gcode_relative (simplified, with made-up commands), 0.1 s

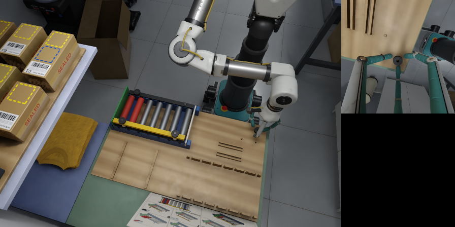R 413 78 802, 0 -1 -100, -97 23 0, 40, tips 0 -26 199, 23 13 199, -22 13 199. Base. Camera 952 -140 1765, -47 -15 -87, -27 96 -2

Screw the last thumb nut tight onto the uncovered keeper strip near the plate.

G91 G1 X0.0 Y0.0 Z0.0 A0.0 B0.0 C0.0 S39.1
M100 (thumb) 0.0 1.0 0.0
M100 (index) -1.0 0.0 0.2
M100 (middle) 1.1 -0.5 0.0
